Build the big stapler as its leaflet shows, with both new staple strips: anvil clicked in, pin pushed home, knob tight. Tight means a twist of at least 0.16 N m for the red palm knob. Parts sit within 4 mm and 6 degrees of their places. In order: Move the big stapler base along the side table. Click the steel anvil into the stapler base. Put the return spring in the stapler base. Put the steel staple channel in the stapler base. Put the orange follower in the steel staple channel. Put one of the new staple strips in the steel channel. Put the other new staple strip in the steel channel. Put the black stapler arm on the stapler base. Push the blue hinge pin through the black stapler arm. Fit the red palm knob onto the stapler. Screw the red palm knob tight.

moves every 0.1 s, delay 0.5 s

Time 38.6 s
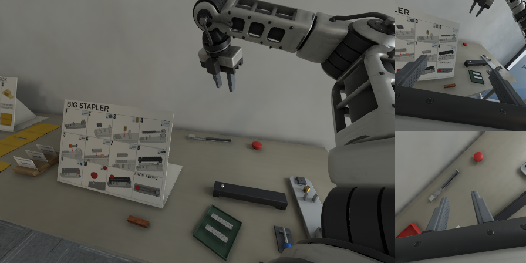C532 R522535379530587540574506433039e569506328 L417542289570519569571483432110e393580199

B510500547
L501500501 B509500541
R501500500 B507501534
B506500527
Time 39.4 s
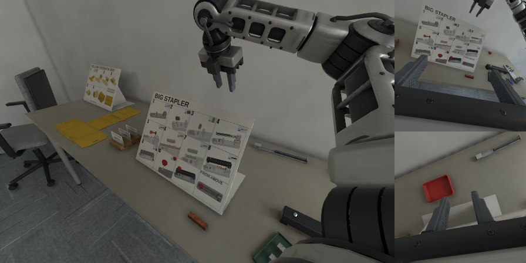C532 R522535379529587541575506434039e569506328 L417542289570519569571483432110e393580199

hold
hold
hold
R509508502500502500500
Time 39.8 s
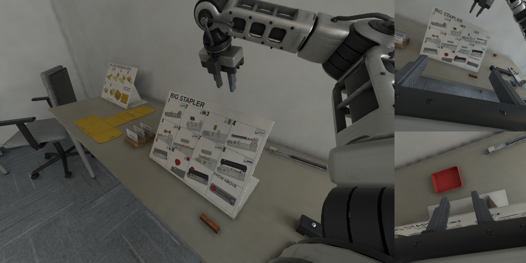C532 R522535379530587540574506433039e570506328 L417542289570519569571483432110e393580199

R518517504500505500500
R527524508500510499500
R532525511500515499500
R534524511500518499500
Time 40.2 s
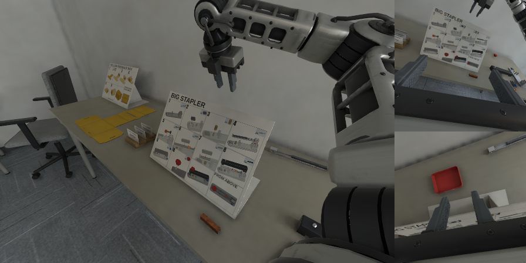C532 R522535379530587540574506433039e570506328 L417542289570519569571483432110e393580200

R534523511500519499500
R534522510500519499500
R535523510500519499500
R535523510499519499500
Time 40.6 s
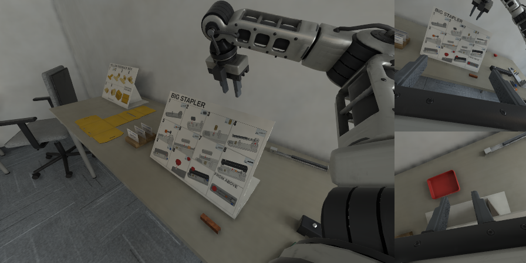C532 R529542381533586538568505427039e574510328 L417542289570519569571483432110e393580200

R535522509499518498500
R536522508500518498500e503504499
R536522507500518499500e502505500
R535521506500519499500
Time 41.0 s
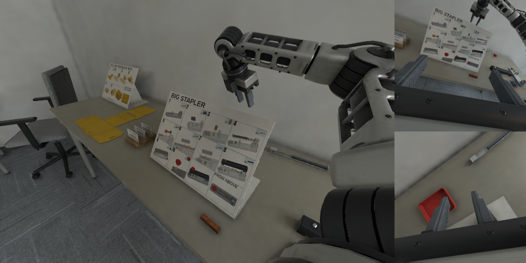C532 R544552385544586527546504411039e577516328 L417542289570519569571483432110e393580200

R535522504500519499500
R536523503499518499500
R537523501499518499500
R536523499500518499500
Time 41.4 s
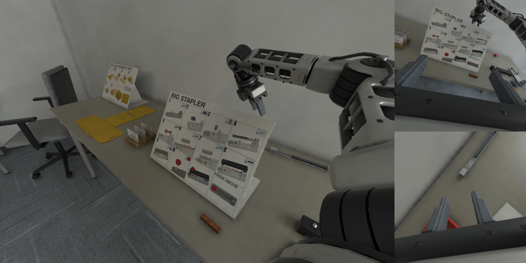C532 R560562389551585512519503402039e579519328 L417542289570519569571483432110e393580200

R536523496500518499500
R536523493499518499500
R534523490499519499500
R533524485499518499500
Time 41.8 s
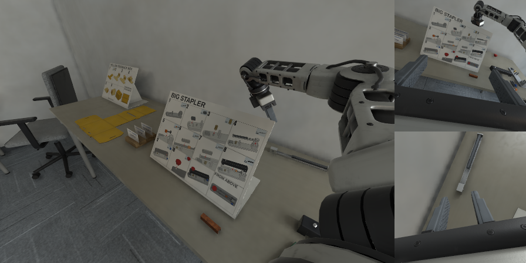C532 R576572391553585496490501400039e579523329 L417541289570519569571483432110e393580200

R531523480499515499500
R524519479500510500500
R515513483500505500500
R507507490
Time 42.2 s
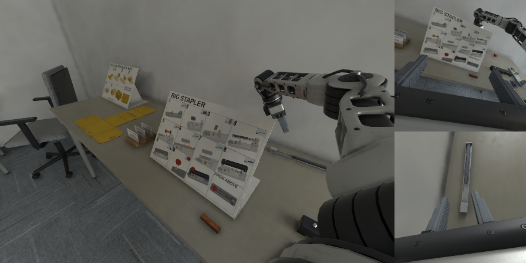C532 R592582390551584480463501407039e578527330 L417541289570519569571483432110e393580200

hold
hold
hold
hold
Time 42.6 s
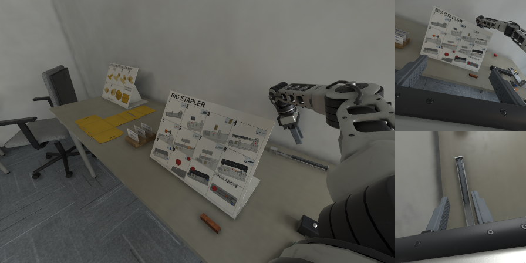C532 R605592382546583468443500418039e581531329 L417541289570519569571483432110e393580200

R500509500
R500520500
R500526500
R500527500
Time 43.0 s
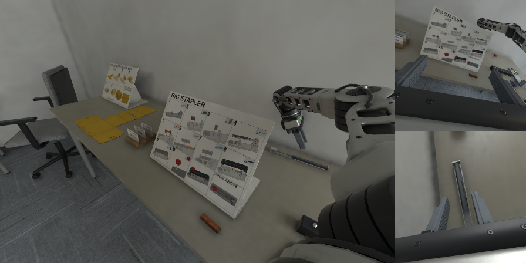C532 R606593379546583467442500418039e584532327 L417542289570519569571483432110e393580200

R500524500
R500519500
R500516500
R500515500
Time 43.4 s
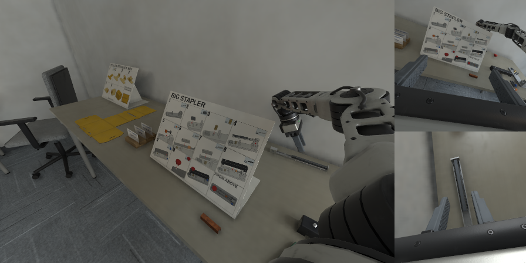C532 R606599379546583467442500418039e583533328 L417541289570519569571483432110e393580200

R500510500
hold
hold
R500499500500500500461
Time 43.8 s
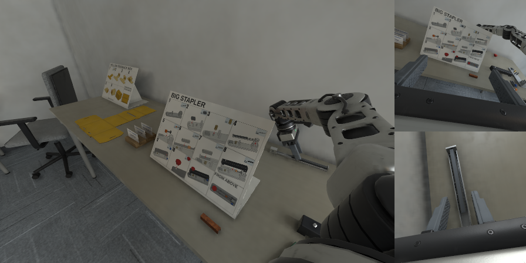C532 R606610379546583467442500418039e579538330 L417541289570519569571483432110e393580200

hold
hold
hold
hold
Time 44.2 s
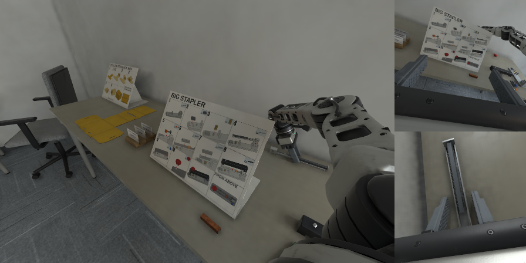C532 R606612379546583467442500418039e578539331 L417541289570519569571483432110e393580200

hold
R500490500e507499494
R499478501500499500500
R496463502500495500500
R492453504500491500500
R489452506500486500500
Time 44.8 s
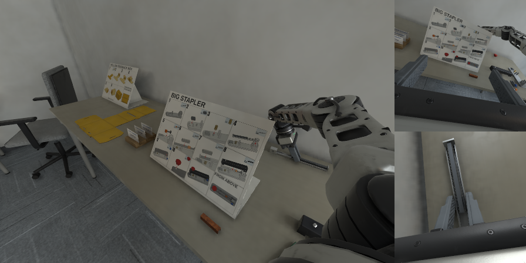C532 R606612379546583467442500418021e578539331 L417542289570519569571483432110e393580200

R485456508500483500500
R480459509500482500500
R477462510499481500500
R474464511499481500500
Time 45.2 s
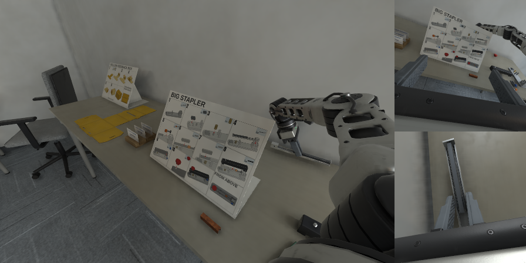C532 R606603380547583469445500416021e582536328 L417541289570519569571483432110e393579200

R471466512500481500500
R468468512500481500500
R466470512500481500500
R464471512500482500500
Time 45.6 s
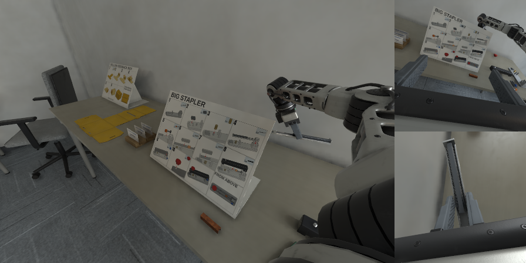C532 R599583383552583482467500406021e588532323 L417541289570519569571483432110e393579200

R462473512500482500500e487484507
R460474512500481500500
R459476511500481500500
R458478511500481500500
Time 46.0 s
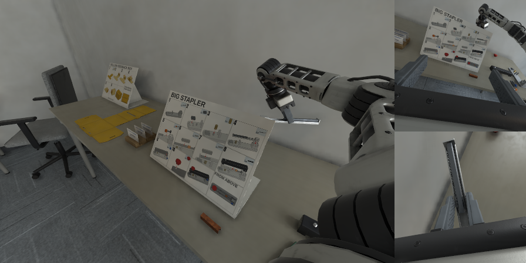C532 R587568388556583497495500400021e586529324 L417541289570519569571483432110e393579200

R457478510500481500500
R455479509500481500500
R453481508501481500500
R452483507501481500500
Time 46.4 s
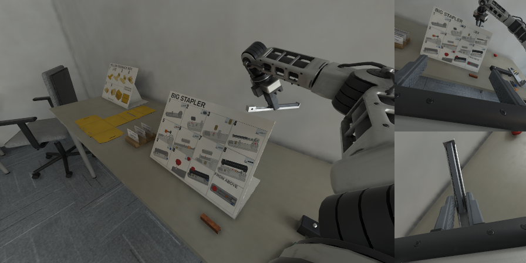C532 R570557393554583513524500403021e581523328 L417542289570519569571483432110e393580200

R452483505500481500500
R451484504500482500500
R450486502500482500500
R448487500500481500500
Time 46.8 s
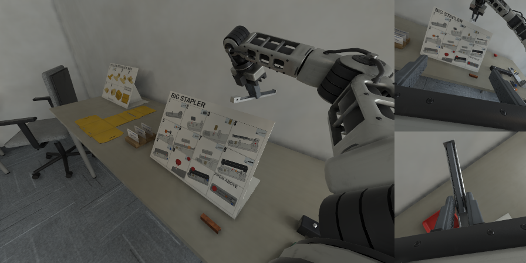C532 R551547398548583528550500414021e573518331 L417542289570519569571483432110e393580200

R448488497500481500500
R448489494500481501500e478489501
R448491491500481501500e479490500
R449492485501481500500e481492500
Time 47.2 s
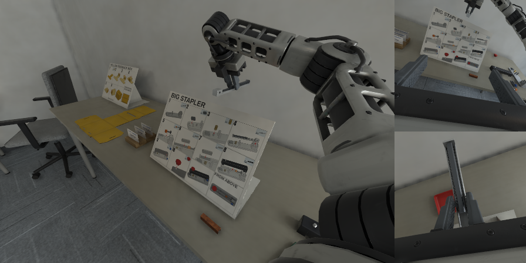C532 R527539400537583542575500434021e560512334 L417542289570519569571483432110e393580200

R450494480500481500500e483494499
R453494473500481500500
R458496466500481500500
R467497458500481500500
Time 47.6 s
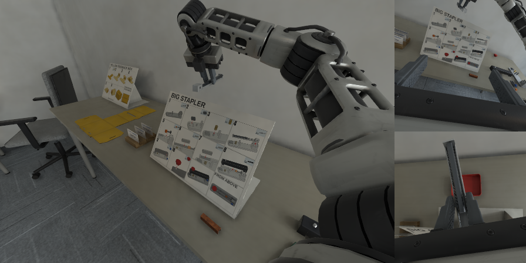C532 R507535399525583549589500455021e552509335 L417542289570519569571483432110e393580199

R476499452500483500500
R488500450500487501500
R498500452499491501500
R504502463499495500500
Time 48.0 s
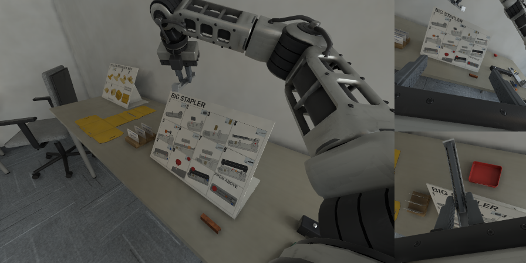C532 R486532391510583555598500482021e545506335 L417542289570519569571483432110e393580199

R506503476
R504502489
R502500497500500500500
hold
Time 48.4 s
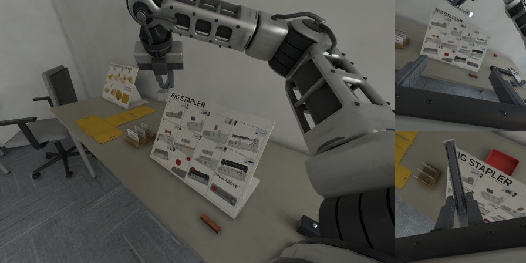C532 R475532371496582556600500507021e546505334 L417542289570519569571483432110e393580200

hold
hold
B499500496
B499500490
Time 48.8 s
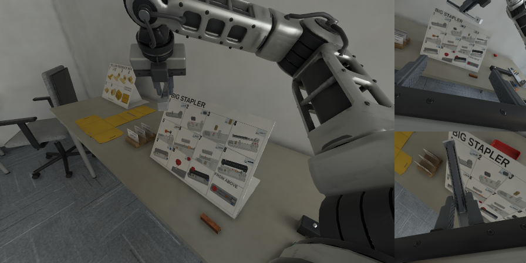C532 R476533359493583556599500512021e549505334 L417542289570519569571483432110e393580200

B498500484
B497500477
R501499500 B495500470
L501500500 B494500464
B494500458
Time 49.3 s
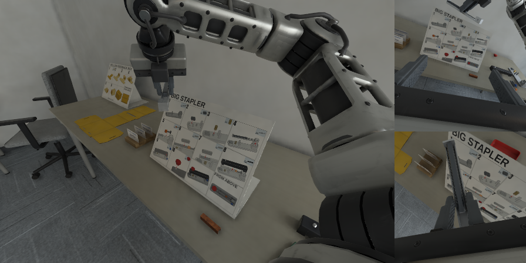C532 R476533359493583556599500512021e550505334 L417542289570519569571483432110e393580200

B493500453
R501500500 L500500501 B492501447
B492501442
B491501437
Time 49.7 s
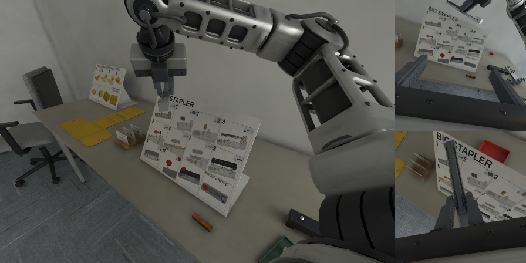C532 R476533359493583556599500512021e550505334 L417542289570519569571483432110e393580200

B490500433
B490500429
B490501425
L500500500 B489501422
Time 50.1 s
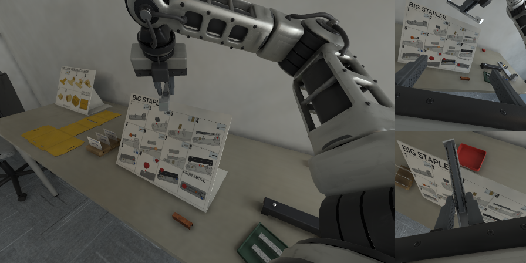C532 R477533359493583556599500512021e553505333 L417542289570519569571483432110e393580202

B488501420
R501499500 B488501418
B488501417
B488501416
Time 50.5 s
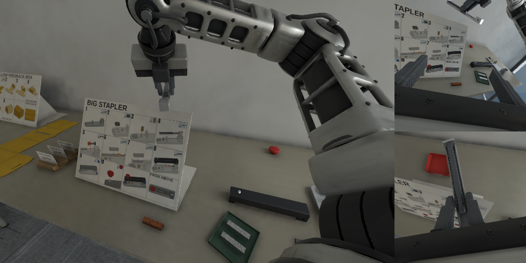C532 R477533359493583556599500512021e550505334 L417542289570519569571483432110e393580200

B488501416
B488501416
R500499499 B488501417
B488501419
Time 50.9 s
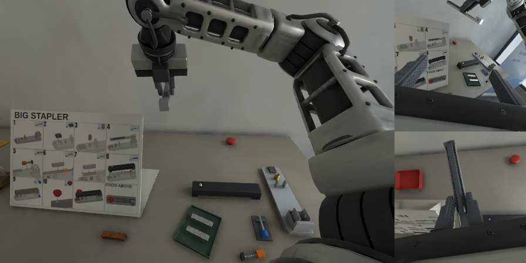C532 R477533359493583556599500512021e550505334 L417542289570519569571483432110e393580200

B488501421
B489500423
B490500426
B490501430
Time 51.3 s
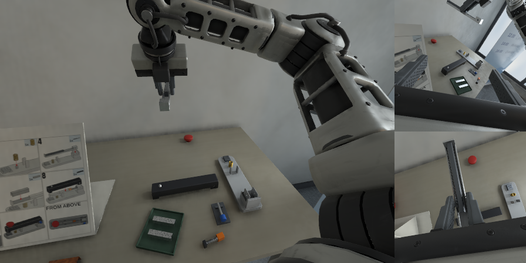C532 R477533359493583556599500512021e550505334 L417542289570519569571483432110e393580200

B490501434
B491501438
B492500442
R499500500 B492500448
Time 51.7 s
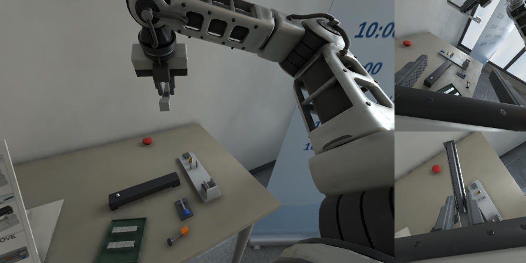C532 R477533359493583556599500512021e550505334 L417542289570519569571483432110e393580200

B493500454
B494500459
L499500499 B495500465
B496500472
